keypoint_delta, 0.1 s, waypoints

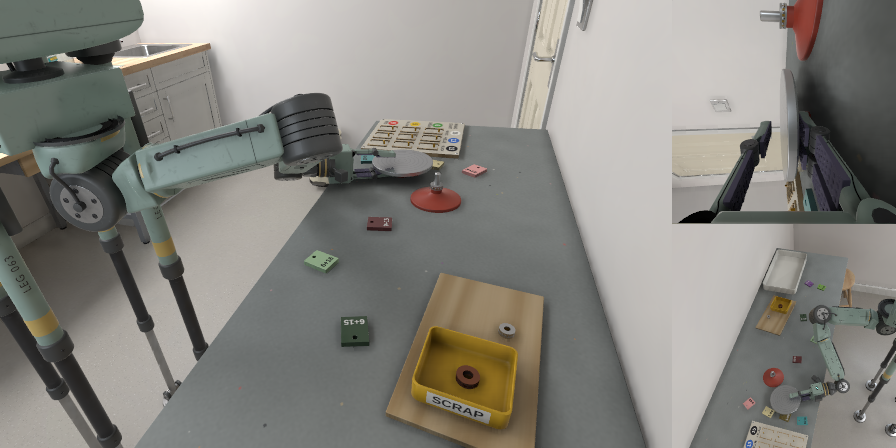R 106 412 936, 99 8 14, -8 100 -1, 32. Camera 452, -3 53 85, 100 5 0

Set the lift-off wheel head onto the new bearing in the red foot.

R501499499500502502499502502
